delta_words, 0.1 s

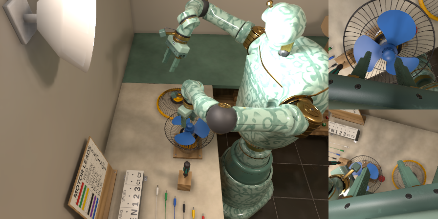R 6 717 894, -38 90 -18, -43 0 90, 60. L 94 940 752, -4 100 0, 73 3 69, 50. Base. Camera 1964, -1 75 66, 100 2 0

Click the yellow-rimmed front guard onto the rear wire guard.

R right 11 down 40 away 29 ccw 2 tipright 1 L left 11 up 36 near 18 tipaway 1 ccw 13 tipleft 2 B500500500
